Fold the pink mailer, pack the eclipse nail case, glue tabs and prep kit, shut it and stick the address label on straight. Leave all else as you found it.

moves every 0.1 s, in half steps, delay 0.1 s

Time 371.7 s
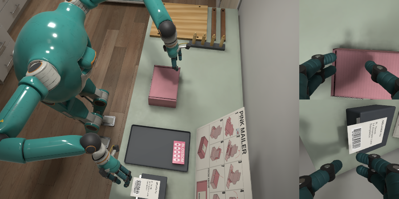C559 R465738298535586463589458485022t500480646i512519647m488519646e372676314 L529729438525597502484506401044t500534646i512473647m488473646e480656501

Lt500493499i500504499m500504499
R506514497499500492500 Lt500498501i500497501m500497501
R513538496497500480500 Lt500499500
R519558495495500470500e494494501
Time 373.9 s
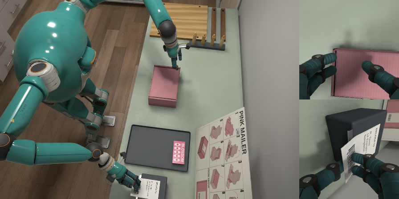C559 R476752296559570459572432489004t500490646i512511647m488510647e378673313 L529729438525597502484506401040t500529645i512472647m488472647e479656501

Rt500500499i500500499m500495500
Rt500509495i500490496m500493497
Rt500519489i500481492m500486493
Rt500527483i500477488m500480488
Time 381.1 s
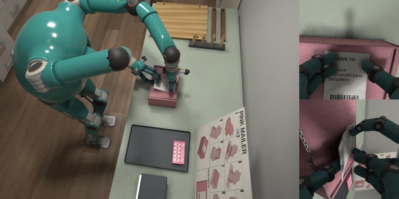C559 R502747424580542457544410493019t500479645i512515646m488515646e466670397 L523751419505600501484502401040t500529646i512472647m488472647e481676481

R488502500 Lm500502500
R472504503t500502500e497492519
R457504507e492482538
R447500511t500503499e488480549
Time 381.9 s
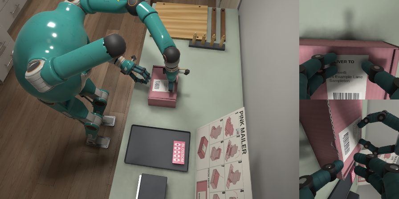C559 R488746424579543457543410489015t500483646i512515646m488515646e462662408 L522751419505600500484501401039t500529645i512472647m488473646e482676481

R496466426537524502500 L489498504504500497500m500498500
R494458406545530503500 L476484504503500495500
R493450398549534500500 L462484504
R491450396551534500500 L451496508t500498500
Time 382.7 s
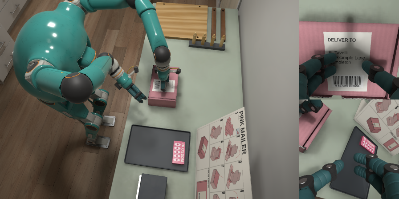C559 R484728384559572465522444420015t500483646i512515646m488515646e436647342 L513751421507600501484502401040t500529645i512472647m488472646e482670487

R498484464516512499500 L489496506502500500500
R500496488 L477480506502500498500
R502498500500500500500 L463482506
R500500500500500500500 L453498508e493470509
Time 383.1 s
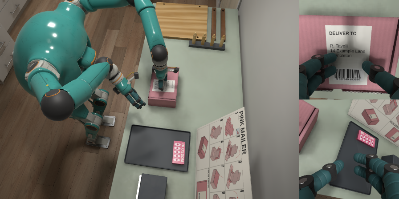C559 R484726380558575468518450415015t500483646i512515646m488515646e428648335 L506749422508600501484502401041t500530645i512472647m488472646e481666489

L465516508500500502500e499490504
L484524503501500504500
L498520500501500504500
hold
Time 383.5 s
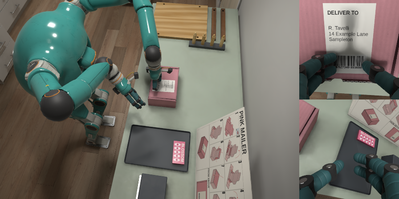C559 R484726380558575467518450415015t500483646i512515646m488515646e428649335 L503752422506600501484502401040t500529645i512472647m488472646e481666489

Lt500500501
R502500500
Lt500501501
hold
L500506502
L502486502503500495500
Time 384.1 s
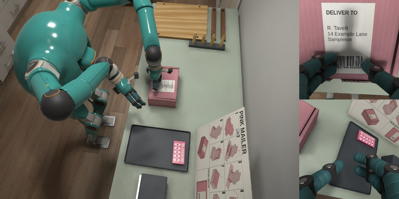C559 R484726380557575467518450415015t500483646i512515646m488515646e428649335 L503752422506600500484501401040t500528645i512472647m488472646e481666490

L504464501503500491500
L504466499
L502486500502500498500
R500502500 L502500500
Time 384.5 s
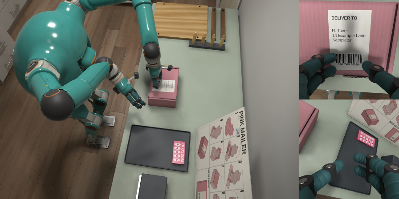C559 R484726380558575467518450415015t500483646i512515646m488515646e428649335 L504746423510600502484503401041t500530646i512472647m488472646e480662490

hold
hold
hold
Rt500493500i500508500m500508500 L521464503500500490500t500507500i500492500m500493500
Rt500484500i500516500m500516500 L545428505501498482500t500516500i500484500m500484500
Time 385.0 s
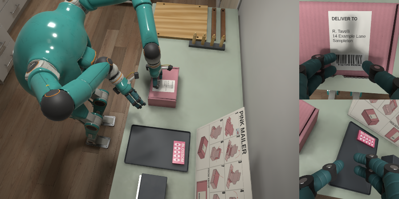C559 R484726380557575467518450415015t500483646i512515646m488515646e428649335 L504746423511599502484504401041t500530646i512472647m488471646e480660490

Rt500477499i500523500m500523500 L556414507501498480500t500523500i500477500m500477500
Rt500474499i500526500m500526500 L556424509501500480500i500482500
Rt500482500m500519500 L548436506501500482500m500489500
Rt500490500 L535452504500500488500
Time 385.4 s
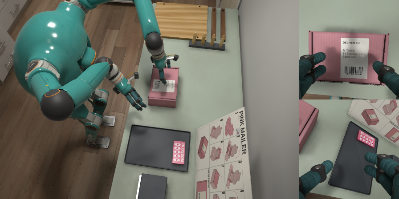C559 R484726380558575467518450415067t500457645i512541647m488541647e428649335 L517728424526596503486507401085t500552646i512450647m488450647e477653491

L521474503501500494500e492486499
hold
hold
hold
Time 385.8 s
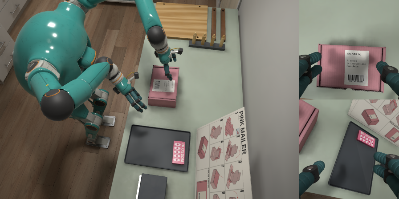C559 R484726380558575467518450415079t500451645i512547647m488547646e429648335 L521723425530595503486508401089t500554646i512448647m488447647e476651491

hold
hold
hold
hold
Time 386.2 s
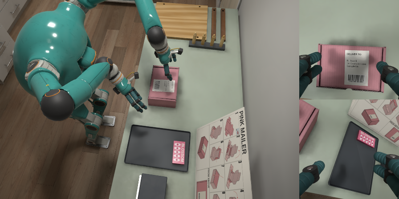C559 R484726380557575467518450415079t500451645i512547647m488547646e429648335 L521723425530595503486508401089t500554646i512448647m488447647e476651491

hold
hold
hold
hold
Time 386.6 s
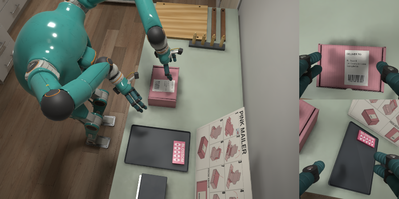C559 R484726380557575467518450415079t500451645i512547647m488547646e429648335 L521723425530595503486508401089t500554646i512448647m488447647e476651491

done
